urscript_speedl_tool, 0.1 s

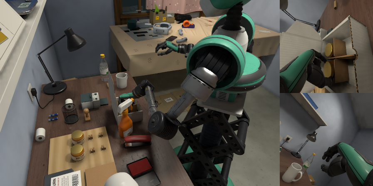R 130 556 1261, -82 57 8, -57 -82 5, 13, tips 15 33 124, 24 61 125, 7 61 125, -10 40 66, -22 39 59. L -97 753 869, -31 87 -38, 82 5 -57, 31, tips 15 -17 124, 15 -80 125, 6 -45 63, -10 -42 56, -22 -42 51. Base. Camera 821, 0 58 81, 100 0 0

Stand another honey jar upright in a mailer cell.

speedl(in_tool([0.000, 0.000, 0.000, 0.00, 0.00, 0.00]), a=5) # right
rq_move(220) # right
set_thumb([0.000, 0.000, 0.000]) # right
set_index([0.000, 0.000, 0.000]) # right
set_middle([0.000, 0.000, 0.000]) # right
set_ring([0.000, 0.000, 0.000]) # right
set_little([0.000, 0.000, 0.000]) # right
speedl(in_tool([0.001, 0.000, 0.005, 0.00, 0.00, 0.00]), a=5) # left
rq_move(213) # left
set_thumb([0.000, 0.000, 0.000]) # left
set_index([0.000, 0.000, 0.000]) # left
set_middle([0.000, 0.000, 0.000]) # left
set_ring([0.000, 0.000, 0.000]) # left
set_little([0.000, 0.000, 0.000]) # left
set_base([0.000, 0.000, 0.00])
